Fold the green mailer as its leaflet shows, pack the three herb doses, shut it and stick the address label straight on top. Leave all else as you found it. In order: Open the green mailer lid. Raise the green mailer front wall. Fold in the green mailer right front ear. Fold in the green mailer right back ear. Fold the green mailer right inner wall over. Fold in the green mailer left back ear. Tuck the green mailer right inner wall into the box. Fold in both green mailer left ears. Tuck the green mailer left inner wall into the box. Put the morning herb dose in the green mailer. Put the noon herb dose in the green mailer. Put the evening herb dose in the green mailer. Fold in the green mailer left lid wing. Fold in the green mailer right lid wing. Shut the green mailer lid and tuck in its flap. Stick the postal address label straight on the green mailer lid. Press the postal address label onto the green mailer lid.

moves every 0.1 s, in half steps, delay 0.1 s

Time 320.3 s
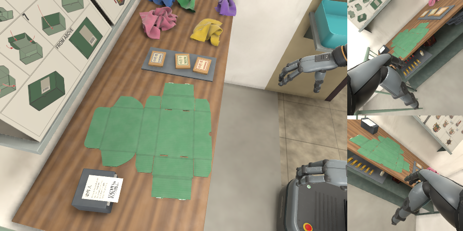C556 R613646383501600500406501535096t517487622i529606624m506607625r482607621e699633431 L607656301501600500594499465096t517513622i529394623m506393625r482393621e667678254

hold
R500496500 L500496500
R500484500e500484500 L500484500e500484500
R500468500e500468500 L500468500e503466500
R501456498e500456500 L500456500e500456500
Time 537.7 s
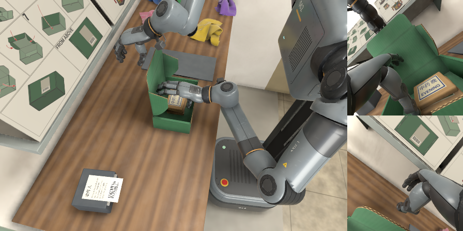C556 R464633399484599503403484520046t517516624i526578624m506578625r485578621e543549461 L501676390444582512581557484096t517526616i531381615m506380616r481380613e571645294

R501498498
R504496498 L504498498
R506496499 L504496498
hold
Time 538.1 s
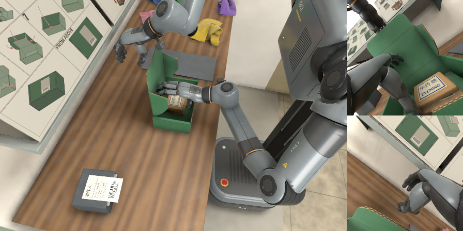C556 R465633398484599503403484520046t517516624i526578624m506578625r485578621e543549461 L501676390444582512581557484096t517526616i531381615m506380616r481380613e571645294

hold
hold
R510496500502500501500e504490498 L500502500500500497500t500504498i500497498m500497498r500497497
R524494498e507484500 L501504498499500494500t500507493i501494495m500493495r499494494
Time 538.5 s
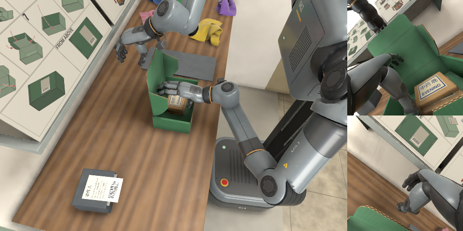C556 R466632398484599503403483520046t517516624i526578624m506578625r485578621e543548461 L502676390445583511581556484096t517527615i531380615m506379616r481379612e571645293

R530492497 L501504498499500494500
R530492497 L501504498499500494500t500502496
R534496495
R540500492 Lt500501499
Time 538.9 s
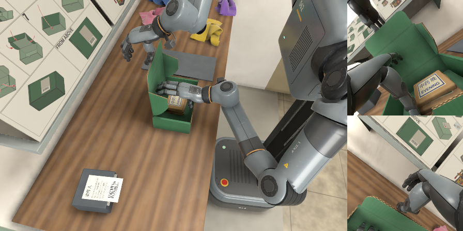C556 R472630398483598504403483519045t517516624i526578624m506578625r485578621e545546462 L502676390448584511583554484096t517532610i531375610m506374612r480374607e571644293

R546502491500500497500 Lm500498499
R547502490499500494500e509486501 Lt500503497i500499499
R546508491499500494500e507488498 Lt500505497
R543516492499500494500t499496500 Lt501506495m500496498
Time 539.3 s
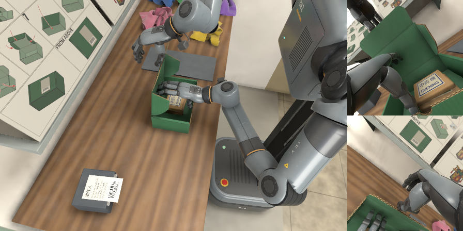C556 R481631396485599503403485520043t517519623i526578624m506578625r485578621e546544463 L502676390447584511582554484096t517528612i531376611m506375612r480374607e572644293

R535528493500500493500t499495500 Lt501508494i500497498r500499500
R526538494499500492500t499494500 Lt501509493i500496498m500495498
R517548497499500492500t499492500 L496502499t501509493m500494498
R506554499500500490500t499491501 Lt501510493i500496498r500498500
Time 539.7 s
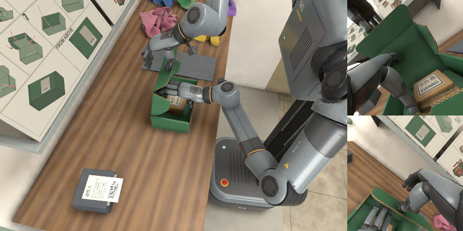C556 R489637394490600502403490520042t517519623i526578624m506578625r485578621e545546463 L502676390447584511582554484096t517529612i531376611m506375612r480374608e572645293

R496558502500500490500t500491501e483526490 Lt501510492i500496497
R489552505499500492500e485522489 Lt500511492i500496498
R490534503 Lt500511491m500495497
hold
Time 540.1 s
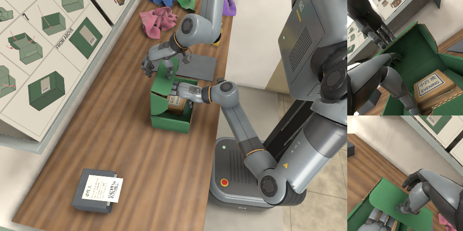C556 R488646395497600501402497520050t517511624i526578624m506578625r485578621e542550461 L502676390447584511583554484096t517533609i532372609m506372611r480372608e571645293

L503500500500500497500r500501500
Rt500501500 L503500500
Rt500502500 Lt500501499i500503501m500501500
Rt500503500 L503500500t499495503i499507504m500503501r501506505
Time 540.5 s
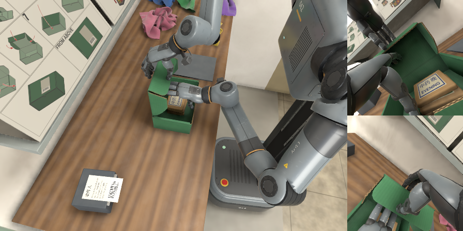C556 R488646394497600501402496520050t517511624i526578624m506578625r485578621e542550461 L502676390447584511583554484096t517535607i532373609m506371610r480374608e571645293

Rt500504500 L508496499499500494500t499487508i499511506m500506502
Rt500505500 L514490498498500493500t499480512i499514507m500508504
Rt500505500 L517488497498500493500t500479511i499513506m500508504r500503502
Rt500505500 L512492497498500493500t501509495i501494497m500496499
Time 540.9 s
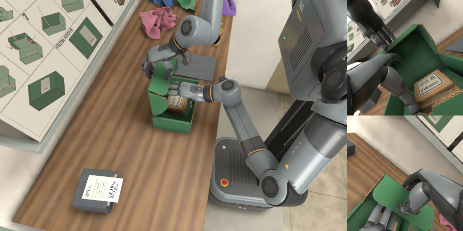C556 R488646394497600501402496520048t516513624i526578624m506578625r485578621e542550461 L505675389451587510585550483096t516516619i530388617m506380613r481380613e572645293

L506496499t501512496i501495500m500499503r501507504
Rt501504500 Lt500502499i500501503m500505506r501512507
Rt501504500 Lt500495502i499510506m500511508r501512507
R500500500500500500500 L500498500t500494502i499512507m500513508r501511504
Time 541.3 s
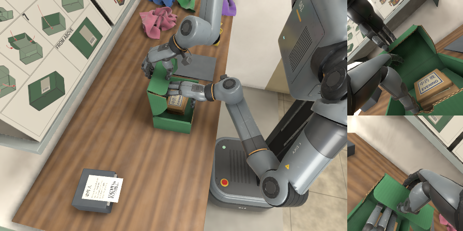C556 R488647394497600501402497520046t517515624i526578624m506578625r485578621e542550461 L506675389452587509586548483096t517520618i530387619m506383619r482391620e573645293

Lt500492504i499510505m500512505r501512501
Li499511503m500512503r501512500
Lt500497501i499510501m500511501r501512500
Lt500497501i499509500m500511500r501511500
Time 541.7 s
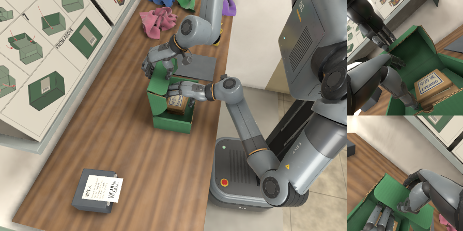C556 R488646394497600501402497520045t517516624i526578624m506578625r485578621e542550461 L505674389452587509586549483096t517513622i528402625m506399624r483406621e573645293

Lt500493502i499511500m500513500r500505500
L501500498t500491501i499506500m500511500r500503500
L508496499500500497500t500493501i499506500m500505500
L514492498499500494500t500492500i500503500m500503500
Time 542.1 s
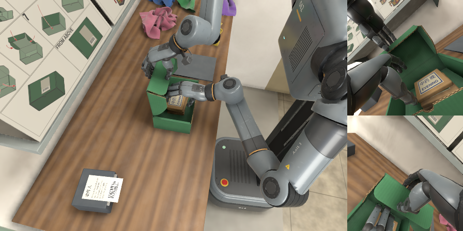C556 R488646394497600501402497520045t517516624i526578624m506578625r485578621e542550461 L506674389453588509586548483077t517505623i527411624m506412624r484412621e573645293

L517490497499500494500
L522490494499502492500t500495500
Rt501502499 L535488483496512485500t500495500
L541486471494522481500t500495500i500503500m500501500
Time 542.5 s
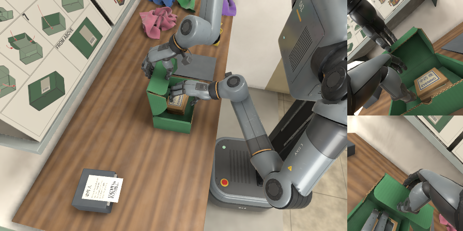C556 R488646394497600501402497520045t517516624i526578624m506578625r485578621e542550461 L511672388458590509588543480068t517498624i527413624m506413624r484413621e574644291

L539486459494528481500t500484500i499508500m500504500e505444429
L530490452496530482500t499498500i500499500m500500501e500426421
L510494445498532486500m500499500
Rt500502500 L495496442499534487500m500498500
